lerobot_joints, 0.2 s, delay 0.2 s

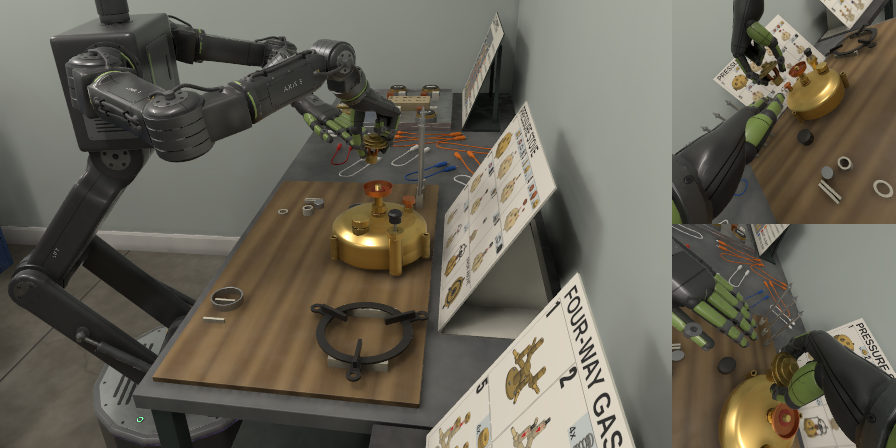R joints 85 52 -76 94 86 -63 2, 553 -208 196, 0 1 -100, 77 63 0, 33, tips 15 22 123, 24 72 125, 6 68 125, -10 42 56, -22 42 51. L joints 74 23 -83 113 39 -63 56, 457 -73 137, 14 -16 -98, -75 63 -21, 29, tips 55 -104 74, 27 -143 97, 5 -153 102, -17 -145 97, -40 -123 85. Torso joints 381. Base. Camera 492 -1297 601, -2 89 -46, 100 -1 -5
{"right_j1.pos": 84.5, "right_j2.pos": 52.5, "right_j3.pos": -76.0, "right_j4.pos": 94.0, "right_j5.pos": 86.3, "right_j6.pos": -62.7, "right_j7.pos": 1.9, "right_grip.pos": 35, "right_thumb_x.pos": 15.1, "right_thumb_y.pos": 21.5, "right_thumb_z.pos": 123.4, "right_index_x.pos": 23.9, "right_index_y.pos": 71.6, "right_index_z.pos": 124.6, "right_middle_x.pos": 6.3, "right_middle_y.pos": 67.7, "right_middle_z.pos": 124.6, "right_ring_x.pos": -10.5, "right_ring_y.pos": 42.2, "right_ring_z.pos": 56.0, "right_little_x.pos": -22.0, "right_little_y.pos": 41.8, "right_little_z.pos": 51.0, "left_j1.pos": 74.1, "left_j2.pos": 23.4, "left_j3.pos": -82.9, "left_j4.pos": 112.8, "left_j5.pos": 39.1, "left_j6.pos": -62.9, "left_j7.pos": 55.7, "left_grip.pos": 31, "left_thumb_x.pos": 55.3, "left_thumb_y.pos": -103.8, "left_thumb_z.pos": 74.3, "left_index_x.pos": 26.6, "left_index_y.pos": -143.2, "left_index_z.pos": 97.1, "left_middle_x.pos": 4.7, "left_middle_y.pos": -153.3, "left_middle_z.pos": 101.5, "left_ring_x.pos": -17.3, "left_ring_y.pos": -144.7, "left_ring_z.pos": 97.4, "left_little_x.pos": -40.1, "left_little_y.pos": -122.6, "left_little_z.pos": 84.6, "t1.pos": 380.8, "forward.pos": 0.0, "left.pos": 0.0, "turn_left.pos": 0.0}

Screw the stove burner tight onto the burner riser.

{"right_j1.pos": 85.9, "right_j2.pos": 58.6, "right_j3.pos": -76.7, "right_j4.pos": 96.0, "right_j5.pos": 80.1, "right_j6.pos": -64.1, "right_j7.pos": 14.6, "right_grip.pos": 19, "right_thumb_x.pos": 16.2, "right_thumb_y.pos": 33.8, "right_thumb_z.pos": 121.4, "right_index_x.pos": 22.8, "right_index_y.pos": 63.7, "right_index_z.pos": 123.1, "right_middle_x.pos": 6.2, "right_middle_y.pos": 62.8, "right_middle_z.pos": 122.8, "right_ring_x.pos": -10.7, "right_ring_y.pos": 42.4, "right_ring_z.pos": 55.7, "right_little_x.pos": -21.5, "right_little_y.pos": 41.7, "right_little_z.pos": 51.2, "left_j1.pos": 69.4, "left_j2.pos": 12.6, "left_j3.pos": -87.0, "left_j4.pos": 98.7, "left_j5.pos": 32.2, "left_j6.pos": -47.0, "left_j7.pos": 48.1, "left_grip.pos": 30, "left_thumb_x.pos": 55.0, "left_thumb_y.pos": -104.2, "left_thumb_z.pos": 74.4, "left_index_x.pos": 26.7, "left_index_y.pos": -143.3, "left_index_z.pos": 97.2, "left_middle_x.pos": 4.7, "left_middle_y.pos": -153.3, "left_middle_z.pos": 101.5, "left_ring_x.pos": -17.3, "left_ring_y.pos": -145.0, "left_ring_z.pos": 96.8, "left_little_x.pos": -40.1, "left_little_y.pos": -122.6, "left_little_z.pos": 84.6, "t1.pos": 380.6, "forward.pos": 0.0, "left.pos": -0.1, "turn_left.pos": 0.0}
